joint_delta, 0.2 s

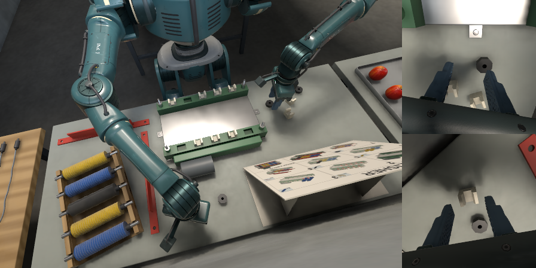R joints 86 13 -101 46 -89 76 -121, 627 -143 884, 7 -4 -100, -42 -91 1, 46. L joints 99 65 -116 132 82 -75 -36, 316 243 897, -4 0 -100, -97 23 3, 46. Torso joints 401. Base. Camera 690 -85 1491, -46 5 -89, 23 97 -7

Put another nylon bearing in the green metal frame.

R499500499500499497500500 L504568483446483514539500 T501 B500500500
